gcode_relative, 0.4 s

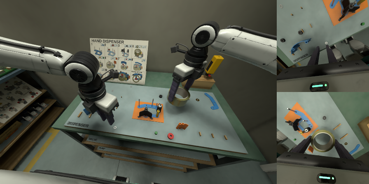R 490 -147 129, 1 -1 -100, 64 -77 1, 99. L 330 169 87, 0 1 -100, -36 -93 -1, 29. Base. Head 8 45. Camera 150 10 463, 70 9 -71, 13 -99 0

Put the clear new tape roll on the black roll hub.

T1 G91 G1 X-39.6 Y84.1 Z23.1 A-0.3 B0.2 C21.5 S91.6
